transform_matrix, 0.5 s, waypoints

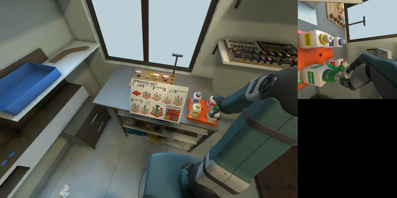R 526 -213 204, 18 -58 -79, 96 27 2, 3, tips 16 33 124, 16 58 126, 7 45 63. Base. Camera 13 187 825, 60 11 -79, 19 -98 0
matrix: -0.201 0.963 0.180 0.526 0.767 0.269 -0.583 -0.213 -0.609 0.021 -0.793 0.204; gripper: 0.003; thumb: 0.016 0.033 0.124; index: 0.016 0.058 0.126; middle: 0.007 0.045 0.063
base: 0.000 0.000 0.000

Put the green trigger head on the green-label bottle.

matrix: -0.202 0.963 0.177 0.526 0.768 0.268 -0.582 -0.214 -0.608 0.018 -0.794 0.203; gripper: 0.013; thumb: 0.016 0.028 0.124; index: 0.015 0.066 0.126; middle: 0.007 0.044 0.070
